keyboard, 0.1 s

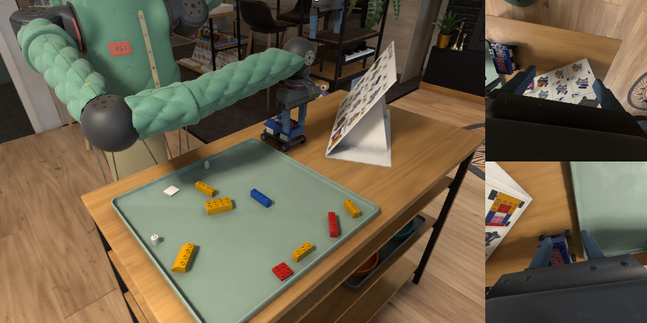R 140 450 871, 0 100 0, -77 0 -64, 56. L 283 258 1202, 0 100 0, 82 0 57, 110. Base. Camera 558, -2 55 83, 100 3 0

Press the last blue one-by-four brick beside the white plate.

R> a10 f4 s20 x13
